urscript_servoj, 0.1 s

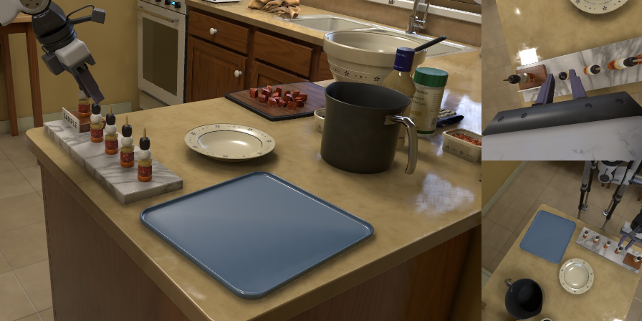R joints -90 92 62 115 85 88 -20, 677 216 122, 47 -6 -88, -13 -99 0, 29. Torso joints 566. Camera 142 -720 466, 66 63 -41, 71 -70 7
servoj([-1.5652, 1.6003, 1.0808, 2.0149, 1.4916, 1.5366, -0.3505])
rq_move(188)
set_torso([0.566])

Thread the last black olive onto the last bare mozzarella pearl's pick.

servoj([-1.5860, 1.6479, 1.0031, 1.9940, 1.4130, 1.5864, -0.3418])
rq_move(116)
